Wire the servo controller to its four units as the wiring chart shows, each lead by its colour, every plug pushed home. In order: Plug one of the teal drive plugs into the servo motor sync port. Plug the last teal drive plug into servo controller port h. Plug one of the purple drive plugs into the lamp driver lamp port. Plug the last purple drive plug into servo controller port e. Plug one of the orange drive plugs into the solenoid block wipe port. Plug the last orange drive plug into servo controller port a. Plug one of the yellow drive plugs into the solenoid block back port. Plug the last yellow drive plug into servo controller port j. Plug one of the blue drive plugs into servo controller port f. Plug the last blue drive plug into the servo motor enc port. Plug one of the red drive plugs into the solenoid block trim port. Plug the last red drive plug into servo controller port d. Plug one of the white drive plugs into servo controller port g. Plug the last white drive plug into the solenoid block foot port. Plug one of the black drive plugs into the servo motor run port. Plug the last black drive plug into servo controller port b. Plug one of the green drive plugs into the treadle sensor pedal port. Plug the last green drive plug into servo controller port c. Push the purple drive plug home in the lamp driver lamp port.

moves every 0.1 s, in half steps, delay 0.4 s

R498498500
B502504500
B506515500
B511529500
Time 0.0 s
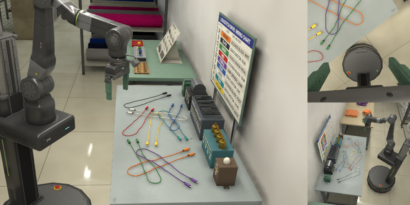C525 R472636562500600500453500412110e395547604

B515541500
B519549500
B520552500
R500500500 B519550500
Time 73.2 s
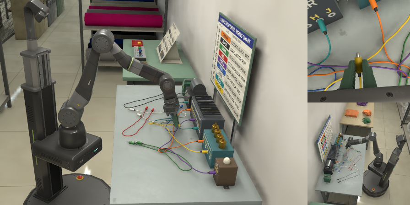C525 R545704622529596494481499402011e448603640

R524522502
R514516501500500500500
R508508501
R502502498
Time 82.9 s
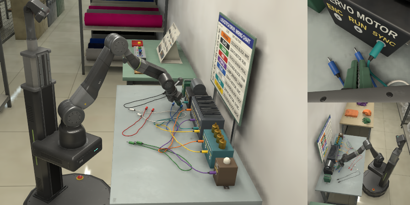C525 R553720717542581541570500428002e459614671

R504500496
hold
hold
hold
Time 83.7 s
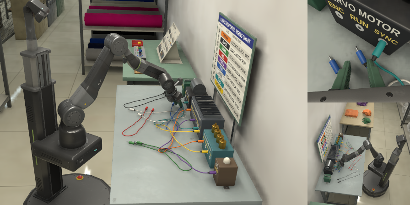C525 R552720717541582540570500429029e459614671

R486454475
R477442468
R477444468
R484460478
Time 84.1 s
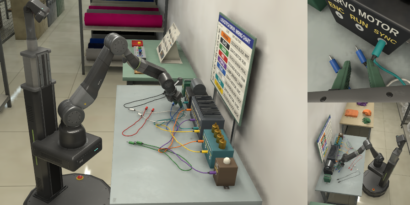C525 R552719716541582540570500429029e458614671

R491484491
R496496498
hold
hold
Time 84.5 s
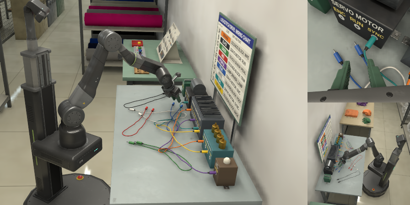C525 R548709710541581541570500429031e451608665

hold
hold
R498498500500500500476
hold
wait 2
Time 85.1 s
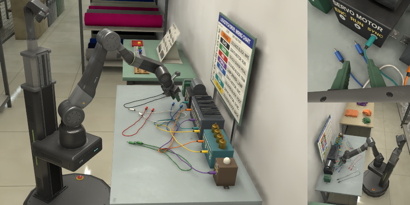C525 R547708710541582540570500429031e449607664

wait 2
R500500500
R500504500500498498500
R500508502500496498500
R498510502500494500500
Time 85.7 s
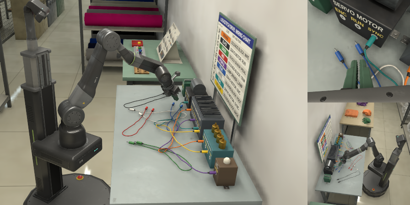C525 R547708710541582540570500429003e449607665

R498510504500494500500
R500508504500496500500
R502508504500496500500
R502508504500494500500
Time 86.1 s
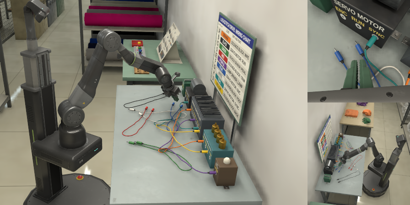C525 R547709711541581541571500430003e450607665

R502506504502494500500
R502506504502494500500
R502508504500494498500
R501508506500496498500
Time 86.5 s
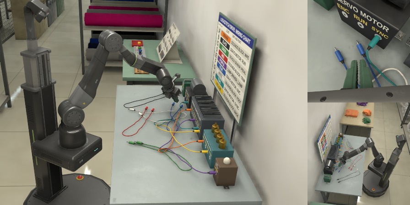C525 R548712712539582543574500433003e452609666

R502508504500496500500
R502508504
R502508502
R504508504
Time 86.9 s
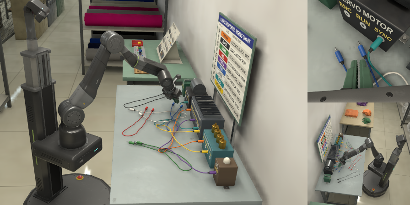C525 R549714713538581545577500436003e454610666

R504506504
R504506504
R504506502
R504508502
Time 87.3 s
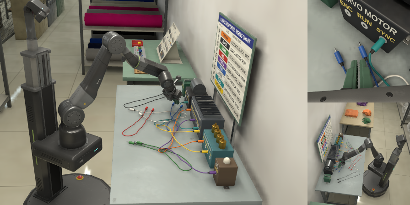C525 R550716714537581545578500437003e456612667

R504508500
R506506501
R506504499
R506504499500500500537
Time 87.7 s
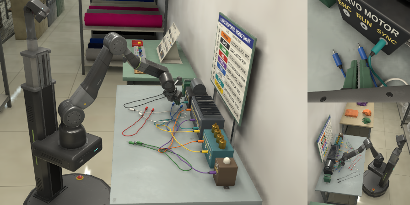C525 R551718715537581545578500437003e457613668

R504502498
hold
hold
hold
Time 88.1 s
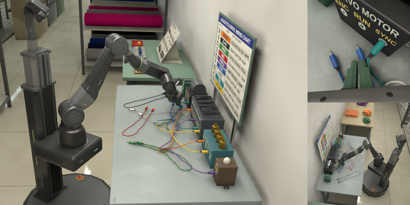C525 R552719715537581545578500437003e459614669

R500500498500500500500
R504500496
hold
hold
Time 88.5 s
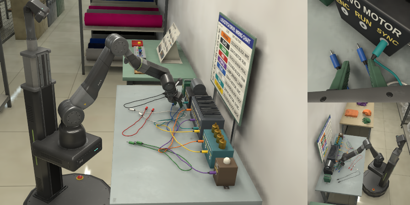C525 R551720716536582545578500438038e460614669

hold
hold
R503488488
R498474482
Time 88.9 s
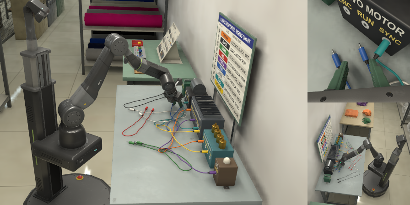C525 R551720716536582545578500438039e459614669

R489456471
R481442462
R481446466
R484464480
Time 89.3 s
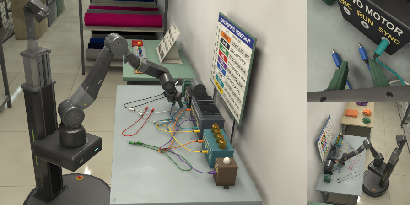C525 R550719715536582545578500438039e459614669

R491486491
hold
hold
R498496500
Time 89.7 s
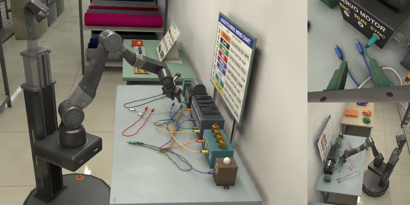C525 R547708709536581545578500437040e451607662

hold
hold
R498498500500500498476
hold
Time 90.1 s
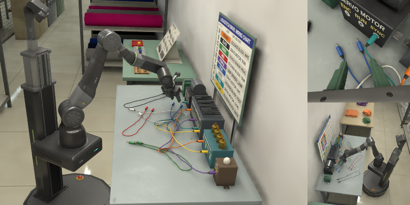C525 R546708708536582545578500437040e450607662

R498500498
R500506496
R500514496
R498522496500502500500
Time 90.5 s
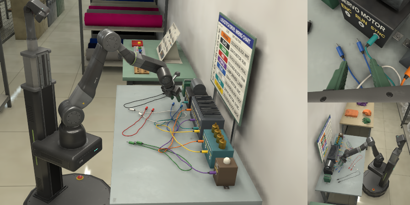C525 R546707709537581545578500437032e450607662

R499530494500504500500
R501532494500504500500
R503532494500504500500
R510526497500504500500
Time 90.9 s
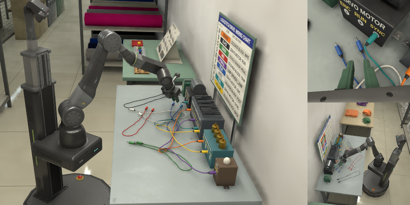C525 R547711708537581545578499437016e451608663

R518522500500504500500
R524518500500504500500
R522516500500504500500
R514516499
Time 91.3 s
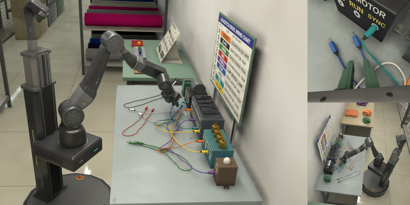C525 R547717707538581544576500435016e454609664

R504514500500502498483
R500508500
hold
hold
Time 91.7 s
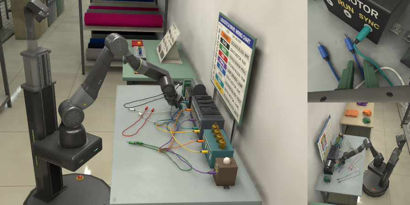C525 R552722708539582543574500433016e460614666

R498498498
hold
hold
hold
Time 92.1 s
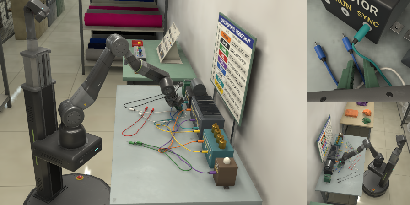C525 R553723708540581543574499432006e460614666

R492494497500498500500
R484490495500496500500
R471484491500490500500
R459478490500486500500
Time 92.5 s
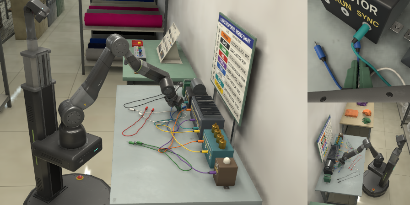C525 R553723707540581543574499432003e460614666

R451474489500480500500
R446474493500476500500
R442482499500474502500
R442490503500474502500
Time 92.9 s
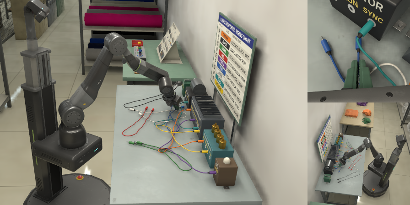C525 R548721706538581545577499436003e458612665

R447500505500478500500
R455506506502480500500
R469518505500484500500
R484526502500488500500
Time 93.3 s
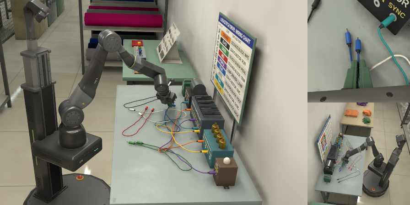C525 R535717706528582551588499453003e450606660

R492526503500492502500
R496518502500496500519
R498508500500498500500
hold
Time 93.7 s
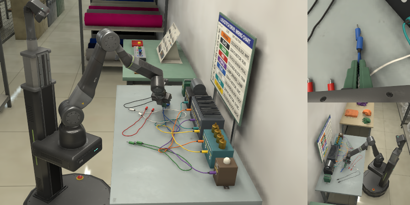C525 R528719707522581554593499464003e449606660

hold
hold
R498492498498500500500
R498484498496500502500
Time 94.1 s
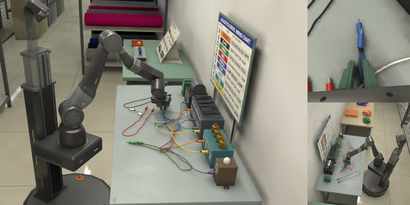C525 R528723707520581555594500467022e452608661

R500474500490500503500
R502466504484500504500
R504468516477500508500
R507474529475500510500
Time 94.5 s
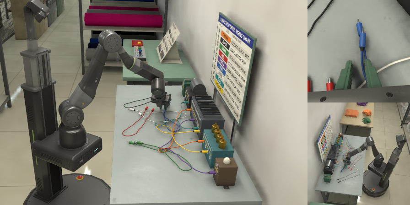C525 R528721707519582553594500467022e451607661

R511478535475500508500
R511478531477500506500
R508484523484500504500
R506490517492500503500
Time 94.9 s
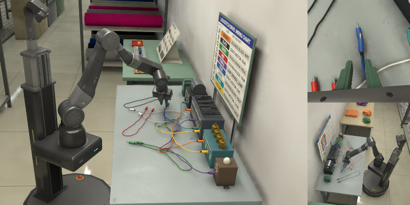C525 R529715711514591540594500467022e449607665

hold
hold
hold
R498498500
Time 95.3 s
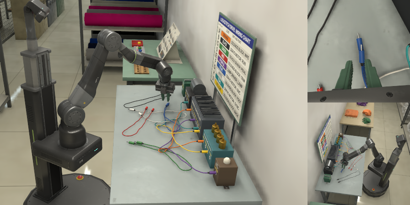C525 R531712716511595528594499467022e450609670

hold
hold
hold
hold
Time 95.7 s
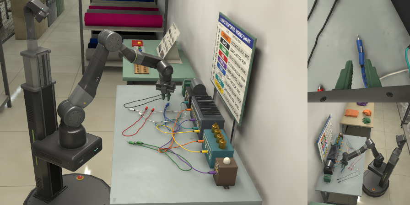C525 R532712717510596528594500467022e450609670

hold
hold
hold
hold
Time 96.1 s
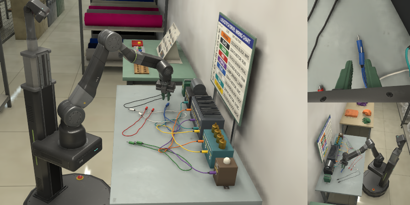C525 R531712717510596528594500467022e450609670

hold
hold
hold
hold
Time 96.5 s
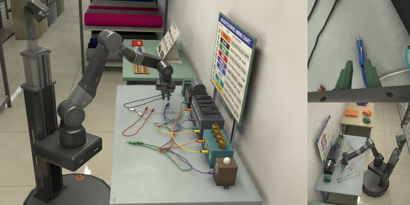C525 R531712717510596528594500467022e450609670

hold
hold
hold
hold
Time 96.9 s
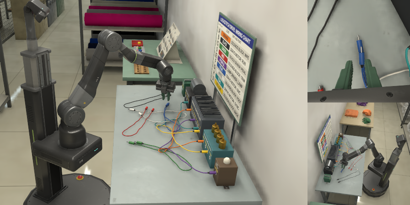C525 R531712717510596528594500467022e450609670

hold
hold
R504508500504502498500
R508520503510504497500
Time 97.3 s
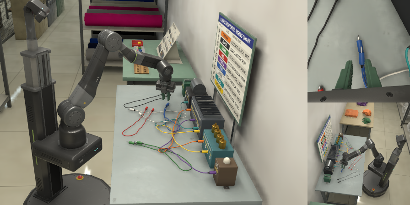C525 R531712717510596528594500467022e450609670

R508528503513504495500
R506530503513504493500
R504528500509504495500
R500524500504500498500
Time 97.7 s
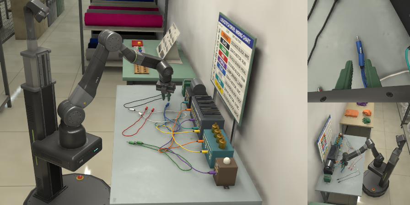C525 R532713717511595530594500466022e451610670

R498518500
R498510498500500500478
hold
hold
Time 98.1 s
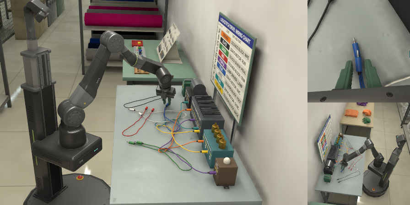C525 R534720718515592537593499464022e454611671

hold
hold
hold
hold
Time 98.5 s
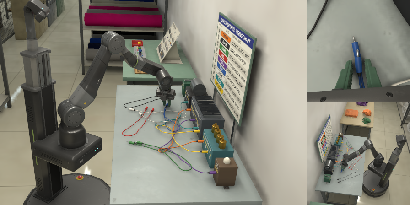C525 R534722718515592537593500464022e454612671

hold
hold
hold
R500486498
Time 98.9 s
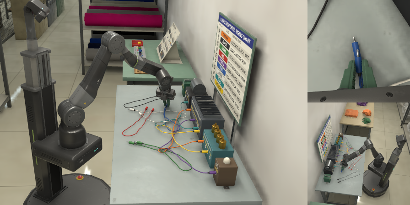C525 R534722718515592537593499464011e454612671

R501468494
R504446480500508500500
R510434463498516500500
R516436433498528502500
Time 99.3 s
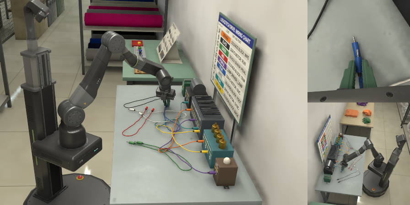C525 R534722718515592537593500464011e454612671

R525446408498540502500
R528464392496550504500
R529478388496556504500
R527490386496558504500
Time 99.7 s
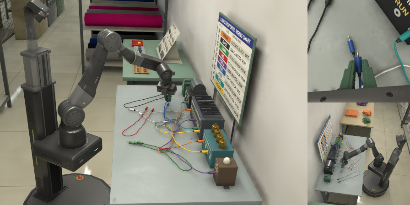C525 R536708709519592534588500452011e448607665

R527496384496560504500
R529500384495558506500
R531504384495556506500
R537512389498552504500
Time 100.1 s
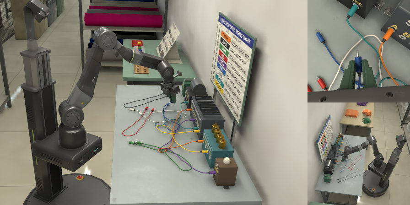C525 R541703688527593524566500425011e446604658

R541520401498544504500
R545528430498530502500
R544534462498518500500
R538534485500508500500
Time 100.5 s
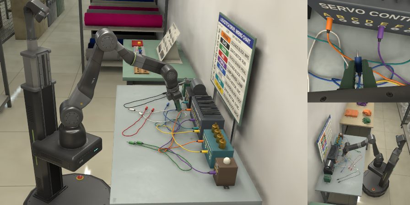C525 R548703663530595509528500404011e448604652

R528528497
R518518502
R510508501
R502502500
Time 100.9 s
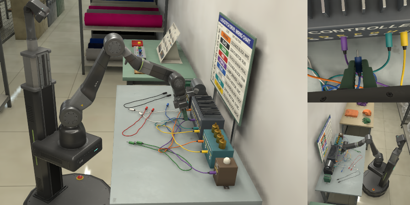C525 R558710650530596502508500400011e458609650

hold
hold
R498498500
hold
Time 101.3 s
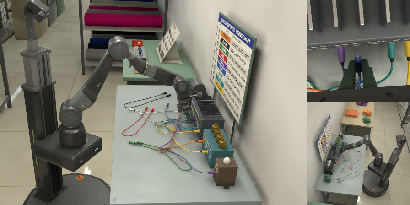C525 R562714650530595502508500400011e464613650

hold
hold
R496498500
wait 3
R502498500
R506498501
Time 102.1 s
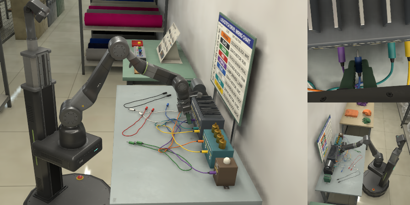C525 R562714650530595502508500400011e464613650

R508498499
R508498499
R510498501
R512498501
R514498501
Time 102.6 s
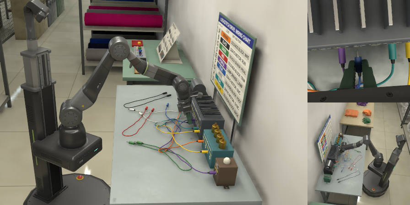C525 R563714650529596502508500400011e464613650

R516498502
R518498502
R520498502
R518498502
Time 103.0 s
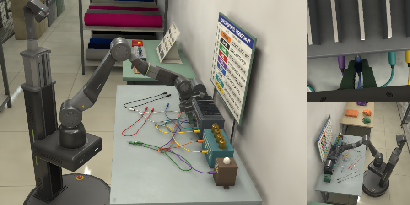C525 R565714650529596502508500400011e466615651

R510498501
R506498501
R500498500
R498498502
